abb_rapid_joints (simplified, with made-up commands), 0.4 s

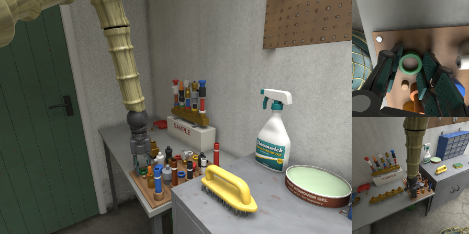R joints 123 -5 -1 114 22 -9 -45, 634 -204 21, 0 0 -100, 45 -89 0, 33. Torso joints 727. Camera 16 -543 449, 92 27 -28, 27 -96 -4
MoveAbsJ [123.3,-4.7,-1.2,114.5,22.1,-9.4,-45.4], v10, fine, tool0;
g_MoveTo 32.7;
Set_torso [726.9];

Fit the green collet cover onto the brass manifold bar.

MoveAbsJ [127.4,-8.1,-2.1,112.9,24.0,-15.6,-41.0], v150, fine, tool0;
g_MoveTo 22.9;
